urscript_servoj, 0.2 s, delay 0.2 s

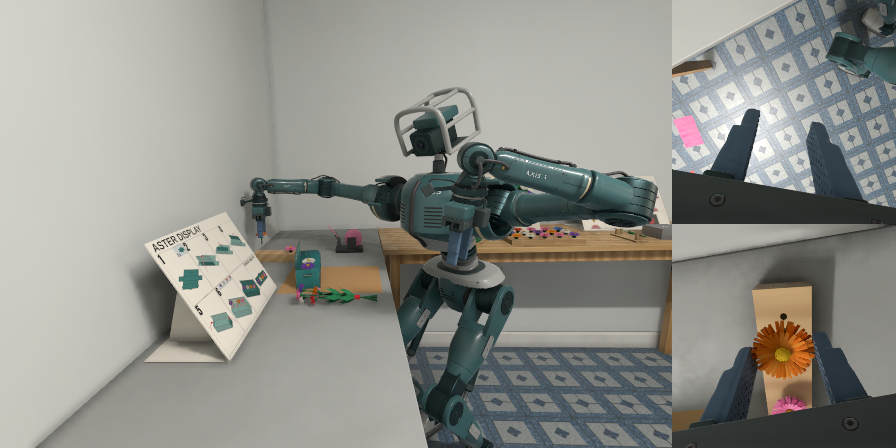R joints 114 74 -111 65 -85 95 -157, 438 -597 118, 1 0 -100, -56 -83 0, 48. L joints 127 76 -102 117 115 -101 -33, 351 315 203, 2 -15 -99, -98 -21 1, 40. Torso joints 265. Base. Camera 950 745 416, -55 -82 -19, -83 56 -4
servoj([1.9980, 1.2940, -1.9324, 1.1278, -1.4920, 1.6581, -2.7355]) # right
rq_move(144) # right
servoj([2.2231, 1.3337, -1.7847, 2.0475, 2.0029, -1.7553, -0.5836]) # left
rq_move(161) # left
set_torso([0.265])
set_base([0.000, 0.000, 0.0000])

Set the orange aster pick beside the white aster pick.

servoj([2.1785, 1.3311, -1.9331, 1.3789, -1.4802, 1.8123, -2.7019]) # right
rq_move(150) # right
servoj([2.2231, 1.3326, -1.7846, 2.0463, 2.0041, -1.7559, -0.5834]) # left
set_base([0.000, 0.000, -0.0001])
